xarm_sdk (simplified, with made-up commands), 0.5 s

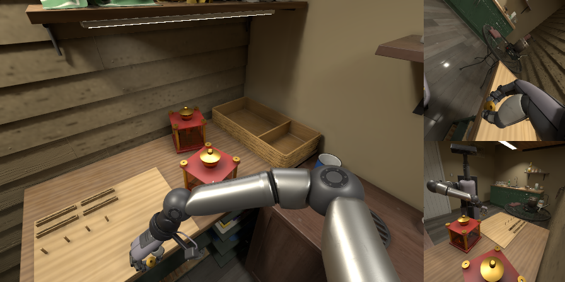R 334 147 58, 0 0 -100, -36 93 0, 15, tips 13 24 104, 20 50 105, 6 53 105, -9 36 47. Base. Camera 137 -2 594, 79 -2 -61, -2 -100 0
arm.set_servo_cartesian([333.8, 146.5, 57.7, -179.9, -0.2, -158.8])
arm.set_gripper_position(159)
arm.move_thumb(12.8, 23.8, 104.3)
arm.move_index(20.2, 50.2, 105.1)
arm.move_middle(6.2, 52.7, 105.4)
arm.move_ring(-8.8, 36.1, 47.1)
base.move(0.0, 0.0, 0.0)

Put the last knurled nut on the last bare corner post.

arm.set_servo_cartesian([410.4, 76.9, 121.3, -180.0, -0.2, -150.6])
arm.set_gripper_position(1)
arm.move_thumb(13.8, 39.1, 99.3)
arm.move_index(18.9, 44.0, 102.9)
arm.move_middle(5.3, 42.6, 101.3)
arm.move_ring(-8.8, 36.1, 47.0)
base.move(0.0, 0.1, 0.0)
